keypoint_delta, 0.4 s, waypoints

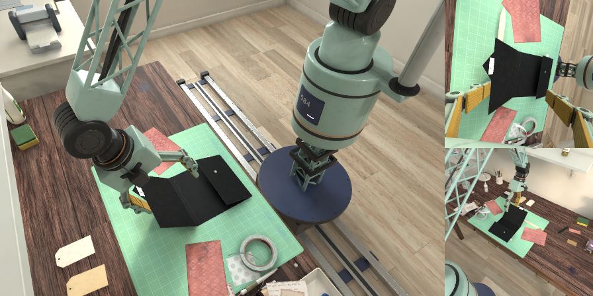R -140 708 462, 34 92 20, 78 -40 48, 149. Camera 839, 0 75 66, 100 0 0

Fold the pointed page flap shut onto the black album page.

R553487532486470493422564453
